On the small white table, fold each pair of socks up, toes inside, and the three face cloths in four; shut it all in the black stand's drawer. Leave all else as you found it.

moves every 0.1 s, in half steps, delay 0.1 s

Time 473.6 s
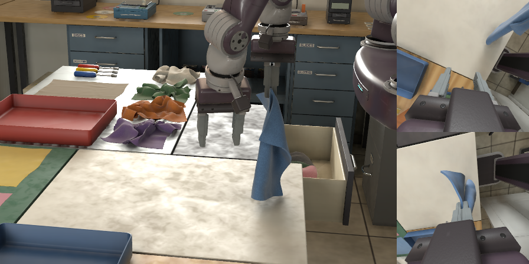C520 R541601591500600500599500487004e575483604 L512608533497597526599499515054e554495521

R467526505 L494518498490488499500
R467528505500498500500 L494518498492488500500
R465530506 L494520500492488500500
R458534507 L494520500490488499497
R455536505 L492520500492488498500
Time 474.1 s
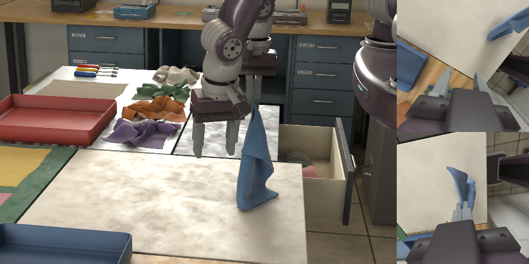C520 R531609592501600500599499488004e565491603 L509614532496598518597500525051e550498524

R454538507 L492518500492488498500
R454538507 L494518500492490500500
R455538505 L494516500494492500500
R457538506 L496516501494492498500
R458540507 L496514501494492498497
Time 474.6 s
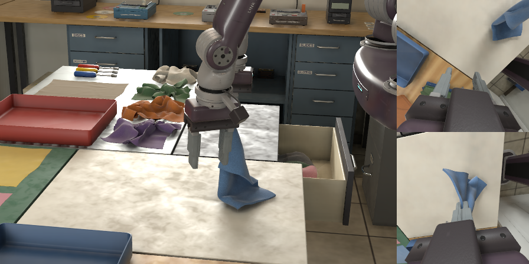C520 R518620593501600500599499488004e554502603 L507619532496599511594500534051e546502526

R458542507 L495514503494492498500
R458542507 L494514505496492499500
R459542505 L496514507496492499500
R461544505 L498514508496494499500
R463544506 L497512510496494499500
